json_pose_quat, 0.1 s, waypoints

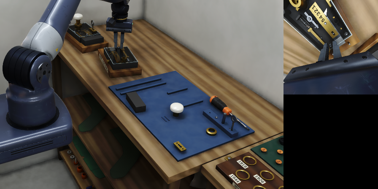R 546 354 72, 0 0 -100, -84 54 0, 15. Base. Camera -147 -972 755, 45 72 -53, 87 -50 7
{"arm": {"position": [0.546, 0.354, 0.072], "rotation": [0.002, 0.478, -0.878, 0.002], "gripper": 0.015}, "base": [0.000, 0.000, 0.000]}

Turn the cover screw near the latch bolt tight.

{"arm": {"position": [0.546, 0.353, 0.073], "rotation": [-0.001, 0.803, -0.595, 0.000]}}
